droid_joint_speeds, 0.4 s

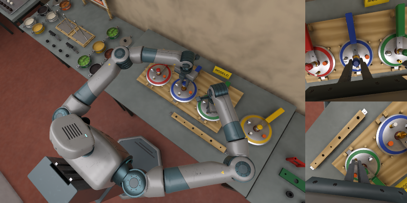R joints 90 48 -82 100 -89 98 104, 617 -301 941, -1 0 -100, 80 60 -1, 12. L joints 98 -1 -94 64 -81 90 -116, 673 -89 959, 0 0 -100, -1 -100 0, 28. Torso joints 642. Base. Camera 216 -345 1961, 22 32 -92, 61 -78 -12

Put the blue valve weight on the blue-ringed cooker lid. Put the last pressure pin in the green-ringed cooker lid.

[0.00, 0.00, 0.00, 0.00, 0.00, 0.00, 0.00, 1.00, 0.00, 0.00, 0.00, -0.01, 0.00, 0.00, 0.00, 1.00, 0.000, 0.000, 0.000, 0.000]
